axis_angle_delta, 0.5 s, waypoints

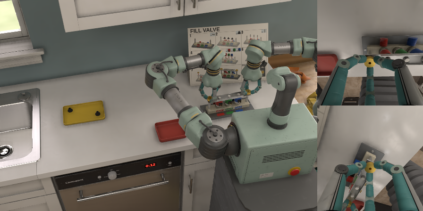R 474 -93 106, 0 0 -100, -100 -1 0, 21, tips 0 -19 146, 15 9 146, -17 8 146. L 461 98 107, -1 0 -100, 53 -85 -1, 21, tips 0 18 146, 16 -9 146, -16 -10 146. Base. Camera -803 541 1312, 72 -11 -69, -17 -99 -2

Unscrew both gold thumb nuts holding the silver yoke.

right position: -0.1 0.0 0.1; rotation: 0.00 0.00 1.00 73.3; gripper: 0.6; thumb: 0.0 1.6 -0.8; index: -1.7 -1.2 -1.1; middle: 1.9 -0.9 -1.1
left position: -0.1 0.0 0.1; rotation: 0.00 -0.01 1.00 73.0; gripper: 0.6; thumb: 0.0 -1.4 -0.7; index: -2.0 1.0 -1.1; middle: 2.0 1.2 -1.1
base: 0.0 0.0 0.0
